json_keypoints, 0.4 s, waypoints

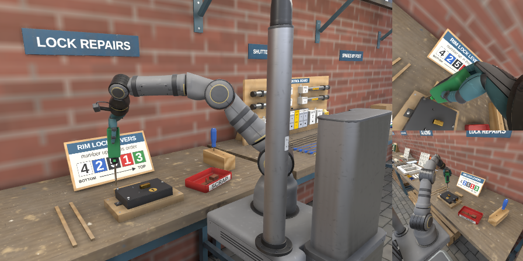R 506 342 1136, -1 4 -100, 98 -19 -2, 36, tips 23 13 105, 19 62 105, 4 60 105. Base. Camera -431 655 1352, 79 -57 -20, -59 -81 -3
{"arm": {"points": [507.1, 337.0, 1255.9, 478.7, 347.3, 1136.5, 533.3, 336.5, 1135.6], "thumb": [22.8, 12.7, 104.6], "index": [18.9, 62.1, 105.3], "middle": [4.4, 59.7, 105.4]}, "base": [0.0, 0.0, 0.000]}

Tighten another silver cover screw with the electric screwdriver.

{"arm": {"points": [506.5, 333.9, 1250.8, 485.6, 342.8, 1131.3, 525.3, 334.9, 1130.6], "thumb": [22.1, 29.8, 101.6], "index": [18.4, 52.1, 103.3], "middle": [4.4, 52.9, 103.0]}, "base": [0.0, 0.1, 0.000]}
